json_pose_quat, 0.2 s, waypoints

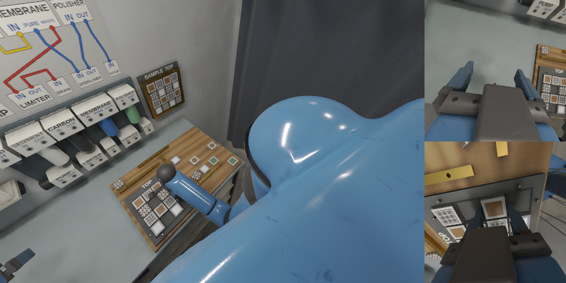R 407 -146 50, 0 0 -100, -100 1 0, 57. L 491 330 269, 60 0 -80, 0 -100 0, 94. Base. Camera 82 -56 820, 43 -46 -77, -73 -68 0
{"right": {"position": [0.407, -0.146, 0.050], "rotation": [0.001, 0.705, -0.710, 0.000], "gripper": 0.057}, "left": {"position": [0.491, 0.330, 0.269], "rotation": [0.001, 0.948, 0.002, 0.318], "gripper": 0.094}, "base": [0.000, 0.000, 0.000]}

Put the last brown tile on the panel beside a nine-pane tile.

{"right": {"gripper": 0.062}, "base": [0.000, 0.000, 0.001]}
